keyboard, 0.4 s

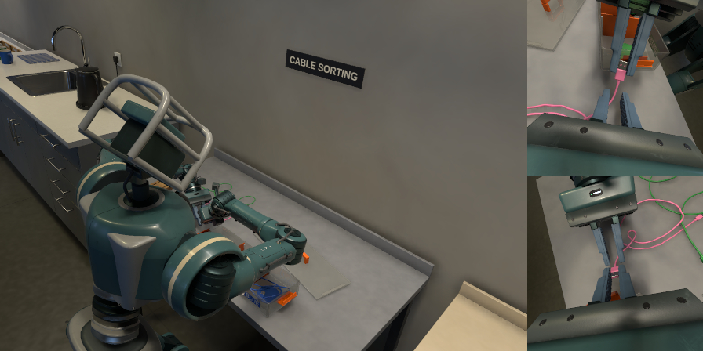R -148 844 1181, -33 76 56, 86 -1 51, 14. L -170 878 1217, 40 62 -67, -86 1 -51, 20. Base. Camera 917, 3 48 88, 100 -7 0

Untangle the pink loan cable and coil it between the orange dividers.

R> d26 r49 s36 i1 j1 x14 L> d1 f14 s2 i4 j2 x12
